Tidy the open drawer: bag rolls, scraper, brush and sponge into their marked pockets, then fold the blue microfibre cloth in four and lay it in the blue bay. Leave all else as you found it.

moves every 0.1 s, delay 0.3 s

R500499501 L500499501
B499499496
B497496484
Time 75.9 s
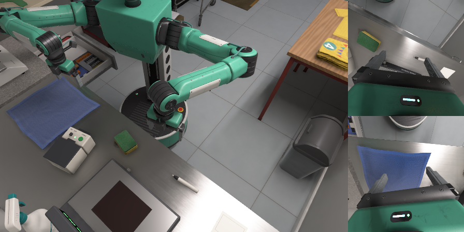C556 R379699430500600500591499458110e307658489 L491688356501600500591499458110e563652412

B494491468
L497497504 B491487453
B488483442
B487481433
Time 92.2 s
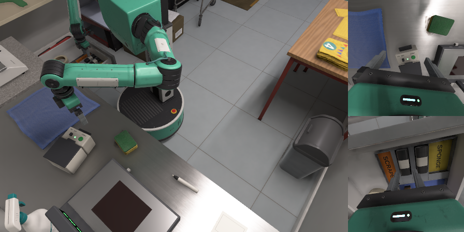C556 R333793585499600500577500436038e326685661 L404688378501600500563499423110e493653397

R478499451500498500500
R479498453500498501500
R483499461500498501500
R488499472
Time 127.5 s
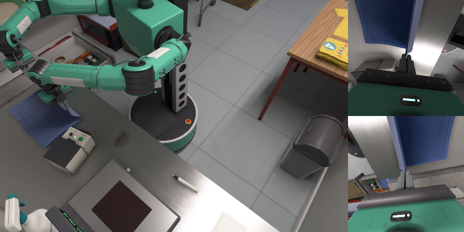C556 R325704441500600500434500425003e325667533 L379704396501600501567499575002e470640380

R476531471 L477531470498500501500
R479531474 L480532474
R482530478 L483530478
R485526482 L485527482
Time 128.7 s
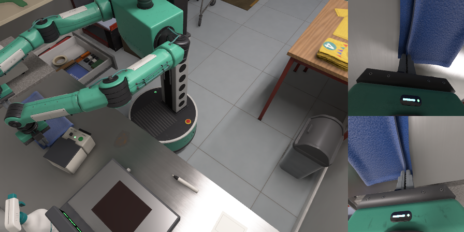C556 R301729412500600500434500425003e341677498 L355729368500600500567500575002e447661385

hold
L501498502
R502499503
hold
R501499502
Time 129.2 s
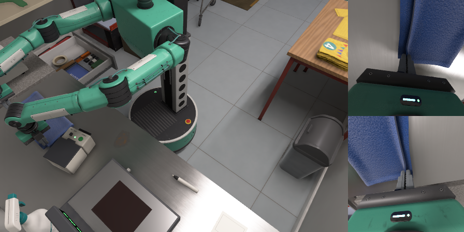C556 R301729412500600500434500425003e341677498 L355729368500600500567500575002e447661385

hold
R501499501500500500523 L501499501500500500524
hold
L501499501
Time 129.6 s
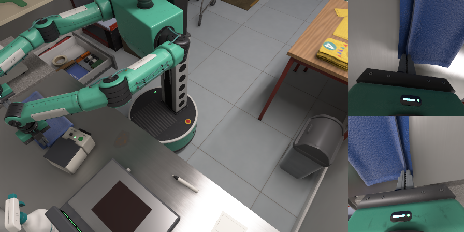C556 R301729413500600500434500425003e340677498 L355728368500600500567500575002e447661385

hold
R502492502 L501493501
R504479501 L501481501
R508471500500495500525 L503466503
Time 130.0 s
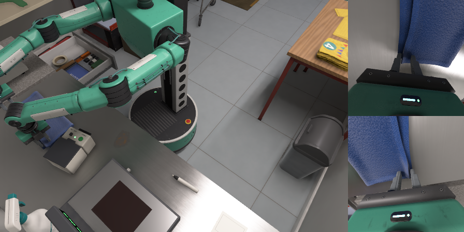C556 R301729413500600500434500425026e341677498 L355728368500600500567500575026e447661385

R514473498500486500500 L506456506
R518480496500478500500 L511451507
R520488495500473500500 L518453506
R522493494500471500500 L528459503
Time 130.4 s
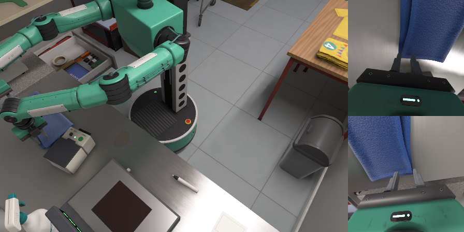C556 R303721412500600500438500422050e341673498 L356719369500600500567500575026e448657385

R524495494500470500500 L538467497e532479490
R525496493500470500500 L544473493
R524496493500470500500 L547476491
R524496493500471500500 L546477491
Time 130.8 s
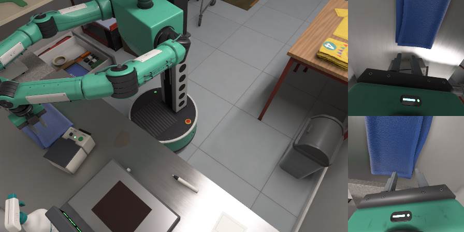C556 R311716409500600500472500404051e341671498 L365701370500600499567501575026e456647383

R524496494500471499500 L545478491
R524496494500470499500 L539480492
R523496494500470500500 L530485494
R523497494500471500500 L518490497
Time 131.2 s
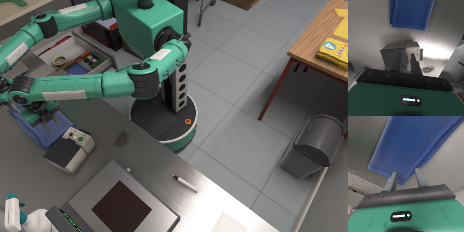C556 R321715406499600499515500401051e342670498 L384691366499600499567501575026e475640378

R522497494501471500500 L508495500
R520497495500474500500
R516497497500480500500
R509497499500488500500
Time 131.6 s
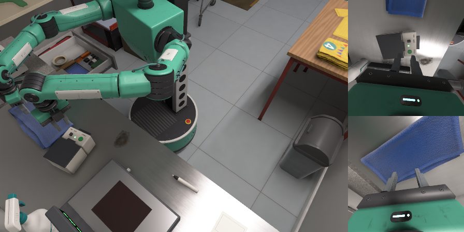C556 R332713402500600500560500420051e344669495 L395686363500600500567501575026e488638375

R504498500500495500500
hold
hold
R501499502
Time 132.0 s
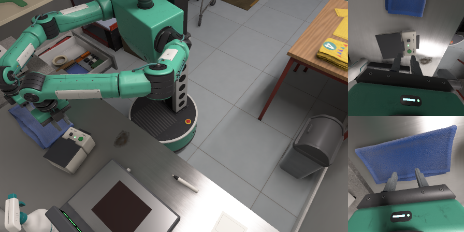C556 R336713400499600500575500434051e345669494 L395686363500600500567500575026e488638375

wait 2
R500499502
hold
R499499502 L500499502
R499498502
hold
R500499502 L500498502
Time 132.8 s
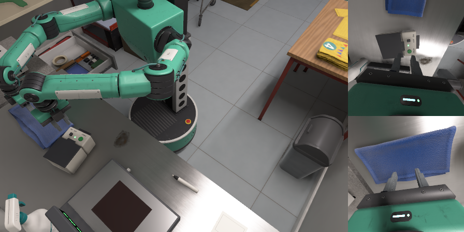C556 R336713401500600500575500433051e345669494 L395686363500600500567500575026e488638375

hold
R500501502
R503508502500499500500
R506518502
R507526502
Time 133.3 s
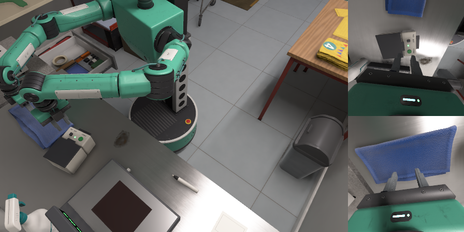C556 R336713401500600500575500433051e345669494 L395686363500600500567500575026e487638375

R506529502500499499500
R505527502
R503523502
R502519502
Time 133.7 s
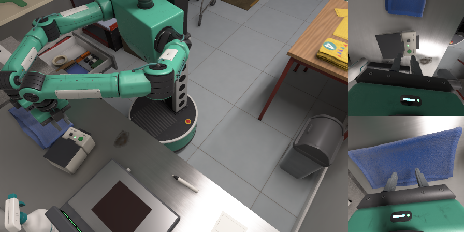C556 R339723401500600500576500434051e344674494 L395686363500600500567500575026e487638375

R501516502
R500509502
hold
R500504501500500500490
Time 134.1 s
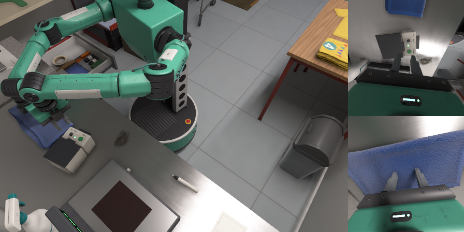C556 R339731401500600500576500435050e343679495 L395686363500600500567500575026e487638375

R500504501500500500490
R500504502500500500490
R500504502501500500490
R500504502501500500490
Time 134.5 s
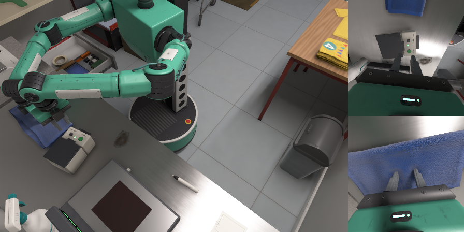C556 R339731401500600499576499435041e343679495 L395686363500600500567500575026e487638375

R501504502500500500490
R500504502500500500490
R500504502500500500490
R500504502501500500493
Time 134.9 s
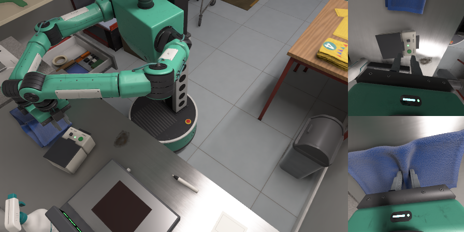C556 R339731401500600500576500435022e344679494 L395686363500600500567500575026e487638375

R500504502501500500493
R500504502500500500495
R500504502500500500495
R500498502500500500495
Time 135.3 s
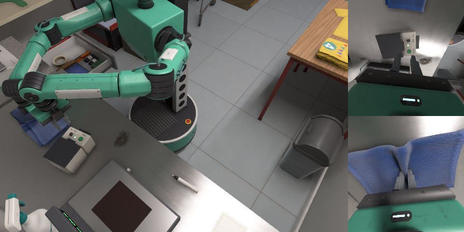C556 R339731401500600500576500434010e344679494 L395686363500600500567500575026e487638375

R500487502
R500473502
R501461502
R501456502
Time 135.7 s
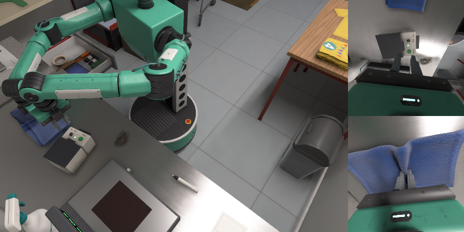C556 R339730401500600500575500434009e343678495 L395686363500600500567500575026e487638375

R501456501
R500457501
R500457502
R500456502
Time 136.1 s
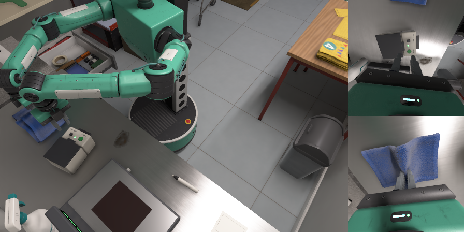C556 R339713401500600500576500434009e345669494 L395686363500600500567500575026e487638375

R500456502 L500499502
R500461502
R500469502
R501480501
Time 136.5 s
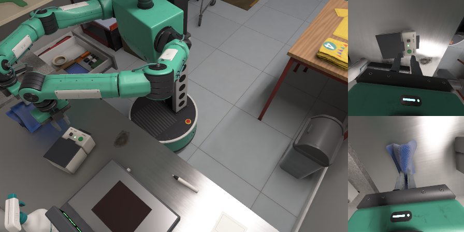C556 R339695401500600500576500434009e348660492 L395686363500600500567500575026e487638375

R500491502
hold
hold
hold
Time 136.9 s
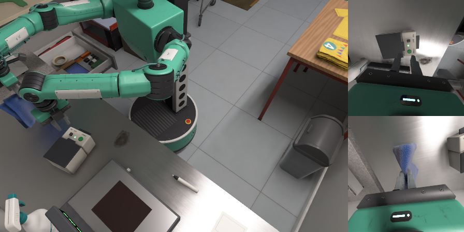C556 R340686401500600500576500435009e351655491 L395686363500600500567500575026e487638375

R501499502
hold
R501499507
R501499520
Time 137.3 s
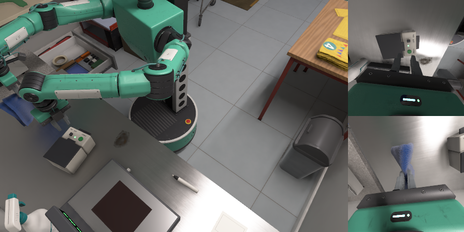C556 R339686401500600500576500434009e351655491 L395686363500600500567500575026e487638375

R501499535
R501499549500499499500e467496545
R503499556e468493552
R504499559e472492554
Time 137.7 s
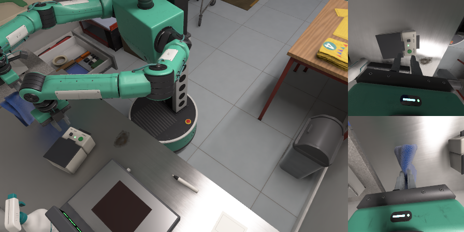C556 R340686408499600500576500434009e344655499 L395686363500600500567500575026e487638375

R504499559e477491554
R503499559501499499500e481492553
R503499559e483499552
R503499559
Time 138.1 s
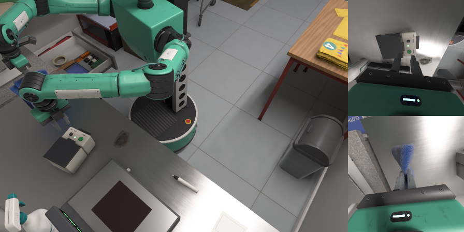C556 R341686431500600499576500435009e332652522 L395686363500600500567500575026e487638375

R503499559500499500500
R504499559
R504498558501499499500
R503498558501499499500
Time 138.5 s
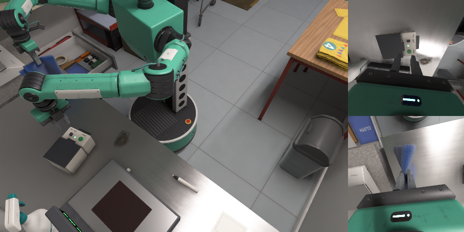C556 R342687455500600499577500436009e325652545 L394686363500600500567500575026e487638375

R503499558e500507552
R503499558e503507553
R504501558501499500500e505511553
R504507557e508515552
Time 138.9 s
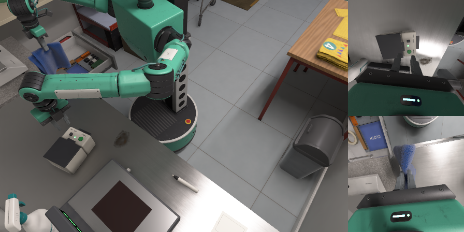C556 R343686478500600499577500437009e324655567 L394686363500600500567500575026e487638375

R504516553501499499500e510519551
R504528546500499499500e512522547
R504539536e512522540
R503548524
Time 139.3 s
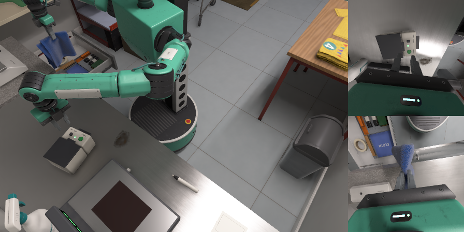C556 R344690502500600500578500437009e328661590 L394686364500600500567500575026e487639375

R503552514
R503555508
R503555506500499500500
R503555505
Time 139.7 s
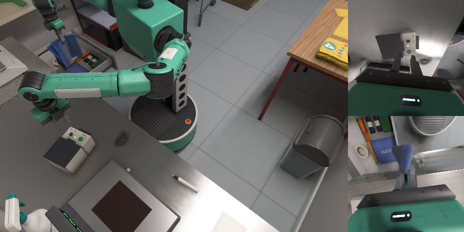C556 R345709513500600500578500438009e332670604 L394686364500600499567500575026e487638375

R503554506
R503554505
R504554505
R503554505
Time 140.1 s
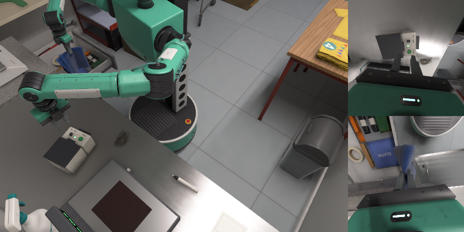C556 R346730515501600500578500438009e333676607 L394686364500600499567500575026e487638375

R503550505
R502539504
R502525503
R501511501
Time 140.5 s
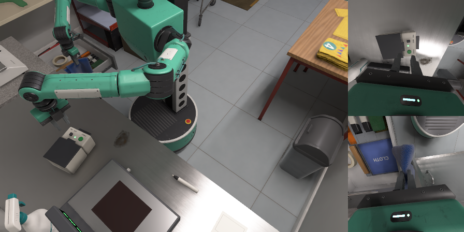C556 R346756517500600500578500438009e334685608 L394686364500600499567500575026e487638375

hold
hold
hold
hold
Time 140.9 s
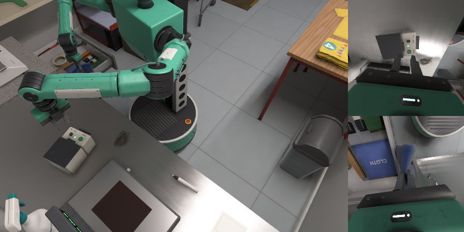C556 R347763518500600500578500438009e334687608 L394686364500600499567500575026e487638375

hold
R502498499e498498496
R502498498e497497495
hold
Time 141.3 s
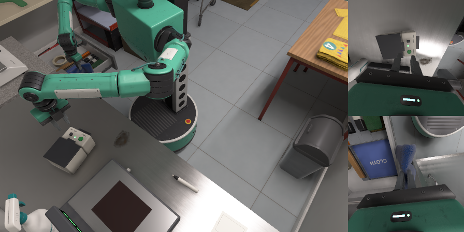C556 R347763518500600500578500438009e334687608 L394686364500600499567500575026e487638375

hold
R501499501
hold
hold
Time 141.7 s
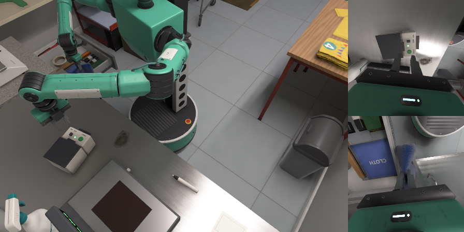C556 R347763517500600500578500438009e333686607 L394686364500600500567500575026e487638375

hold
hold
hold
hold
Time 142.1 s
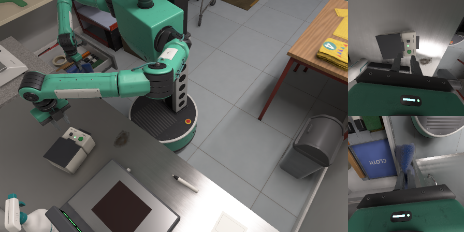C556 R347763517500600500578500438009e333686607 L394686364500600499567500575026e487638375

hold
hold
hold
hold
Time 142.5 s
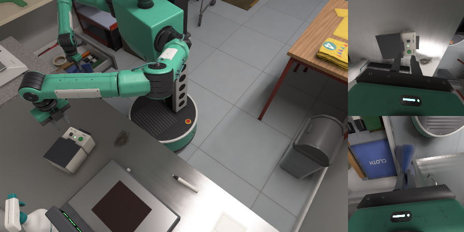C556 R347763517500600500578500438009e333686607 L394686364500600499567500575026e487638375

hold
hold
hold
hold
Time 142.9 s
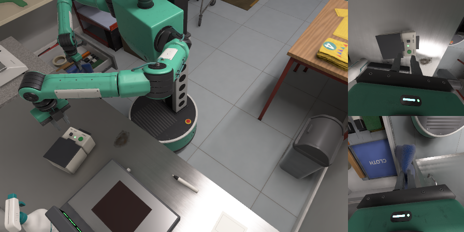C556 R347763517500600500578500438009e333686607 L394686364500600499567500575026e487638375

hold
hold
hold
hold
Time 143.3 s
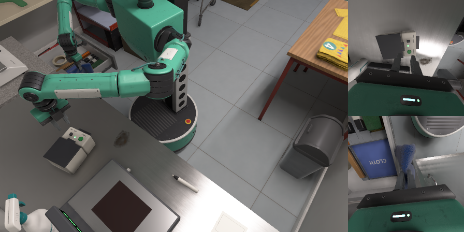C556 R347763517500600500578500438009e333686607 L394686364500600499567500575026e487638375

hold
hold
hold
hold
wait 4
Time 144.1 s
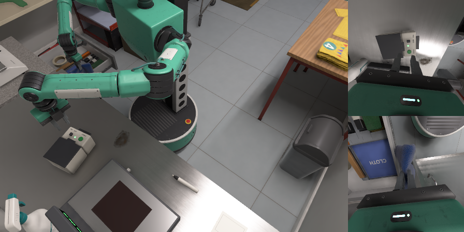C556 R347763517500600500578500438009e333686607 L394686364500600499567500575026e487638375

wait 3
R495508506
R489519512
R483526517
R479528519
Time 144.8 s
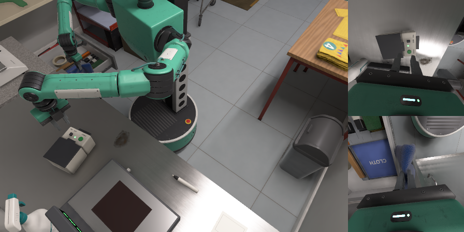C556 R347763517500600500578500438009e333686607 L394686364500600499567500575026e487638375

R478527520
R478525519
R476521520
R476519520
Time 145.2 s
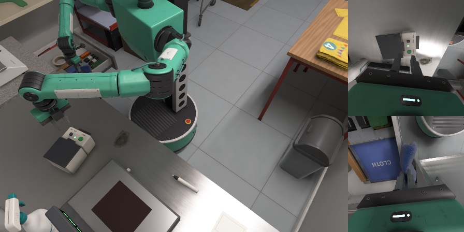C556 R339775524501600500578500438009e336687612 L394686364500600499567500575026e487638375

R477515520
R479512518
R479510517
R480510516
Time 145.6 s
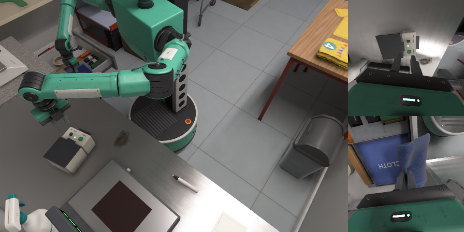C556 R328785534501600500578499438009e340688617 L394686364500600499567500575026e487638375

R481510516
R481511516
R481512516
R482513515
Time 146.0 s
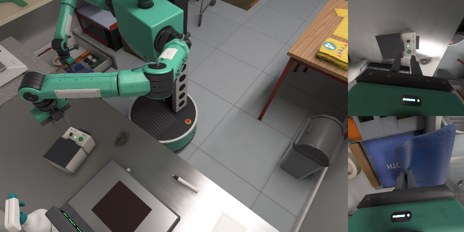C556 R320789540500600500578500438009e341688619 L394686364500600499567500575026e487638375

R483513514
R484513513
R485514513e496500495
R485515512
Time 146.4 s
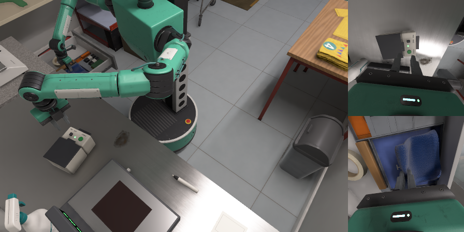C556 R311795547500600500578500438009e341688619 L394686364500600499567500575026e487638375

R486514511
R489513510
R494507506
hold
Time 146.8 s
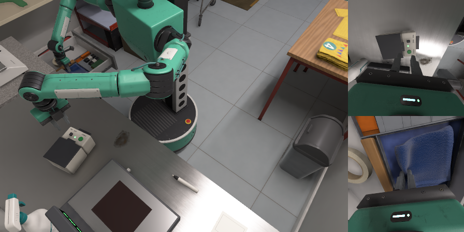C556 R305801552500600500578500438009e340689618 L394686364500600499567500575026e487638375

hold
hold
R500499500500501500525
hold
hold
